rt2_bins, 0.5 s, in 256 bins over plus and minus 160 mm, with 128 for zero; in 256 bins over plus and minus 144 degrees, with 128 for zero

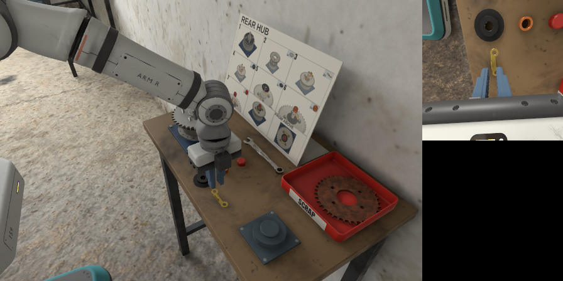R 661 -139 64, -1 0 -100, 99 14 -1, 12. Base. Camera 498 -594 605, 25 72 -65, 93 -36 -4

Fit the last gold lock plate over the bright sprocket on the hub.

0 127 125 118 128 128 128 227 128 128 128
